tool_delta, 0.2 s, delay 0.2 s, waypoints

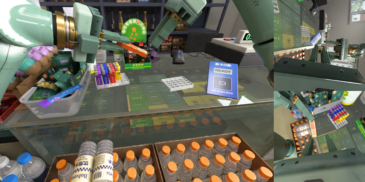R 50 66 353, -59 81 6, -1 -7 100, 40. L -36 74 341, 82 27 50, 39 -91 -15, 11. Camera 292, 0 55 83, 100 0 0

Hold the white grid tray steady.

R458528521502467491500 L494495503501483528489
